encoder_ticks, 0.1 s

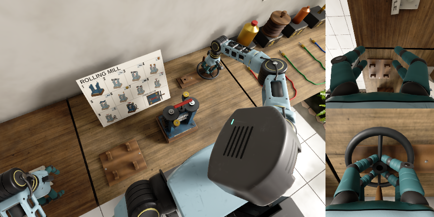R joints 84 48 -105 59 96 -71 -79, 563 -396 34, 0 0 -100, 0 100 0, 1, tips 20 -8 129, 19 9 130, -19 8 130, -19 -9 130. L joints -48 60 71 115 -101 115 -3, 268 532 201, 0 0 -100, 100 1 0, 61, tips 19 39 131, 19 -39 131, -19 -39 131, -19 39 131. Torso joints 713. Base. Camera 104 183 915, 35 -21 -91, -44 -90 4
2999,2595,857,2722,3143,1241,1147,1,20,-8,129,19,9,130,-19,8,130,-19,-9,130,1506,2726,2859,3362,899,3360,2010,61,19,39,131,19,-39,131,-19,-39,131,-19,39,131,713,0,0,2048

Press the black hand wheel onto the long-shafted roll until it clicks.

3013,2607,859,2743,3138,1229,1155,0,19,19,111,19,-32,95,-19,-31,96,-19,31,95,1506,2725,2860,3362,899,3360,2008,62,19,39,131,19,-39,131,-19,-38,130,-19,39,131,713,0,0,2048
